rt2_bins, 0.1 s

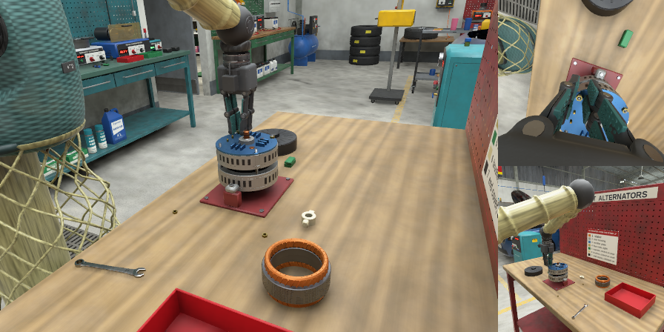R 695 -133 150, 0 0 -100, 94 -33 0, 17. Camera 802 -954 424, -10 90 -42, 100 9 -4

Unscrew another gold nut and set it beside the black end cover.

0 129 128 128 127 127 111 215
